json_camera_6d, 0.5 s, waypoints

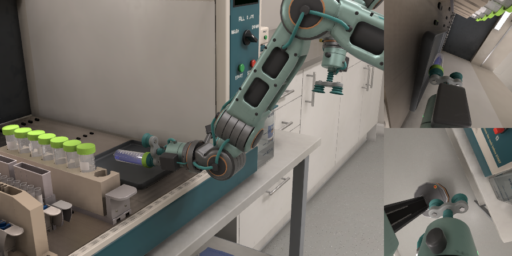R 324 -85 1146, -19 98 0, -70 -14 70, 40. L -98 50 1063, -87 -8 49, -13 -91 -38, 0. Camera 447, -2 -95 -32
{"right": {"position": [0.324, -0.085, 1.146], "rotation": [-0.688, -0.131, -0.714, -0.700, -0.136, 0.701], "gripper": 0.040}, "left": {"position": [-0.098, 0.050, 1.063], "rotation": [-0.479, 0.396, -0.783, -0.132, -0.915, -0.382], "gripper": 0.000}}

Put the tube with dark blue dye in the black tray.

{"right": {"position": [0.324, -0.085, 1.146], "rotation": [-0.688, -0.131, -0.714, -0.700, -0.136, 0.701], "gripper": 0.040}, "left": {"position": [-0.098, 0.055, 1.065], "rotation": [-0.479, 0.397, -0.783, -0.128, -0.914, -0.385], "gripper": 0.000}}
